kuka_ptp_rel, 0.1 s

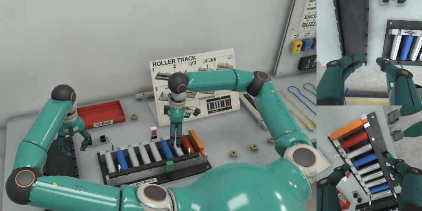R joints 124 37 -69 98 106 -97 -69, 420 36 161, 0 1 -100, -93 36 0, 87, tips 0 -56 146, 12 48 147, -12 49 147. L joints 102 100 -61 103 -73 101 -59, 447 403 173, 0 0 -100, 0 -100 0, 31, tips 0 25 145, 12 -24 147, -12 -24 147. Torso joints 406. Base. Camera -404 377 1003, 75 -25 -62, -31 -95 0

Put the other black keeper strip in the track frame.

R: PTP_REL {A1 -1.75, A2 4.00, A3 0.13, A4 1.57, A5 -0.43, A6 -0.04, A7 1.49}
R: GRIP(69.7)
R: SET_thumb({thumb_x 0.0, thumb_y 2.6, thumb_z 0.0})
R: SET_index({index_x 0.0, index_y -3.7, index_z 0.1})
R: SET_middle({middle_x 0.0, middle_y -3.7, middle_z 0.0})
L: PTP_REL {A1 0.02, A2 0.01, A3 0.01, A4 0.05, A5 0.01, A6 0.01, A7 0.04}
L: GRIP(31.7)
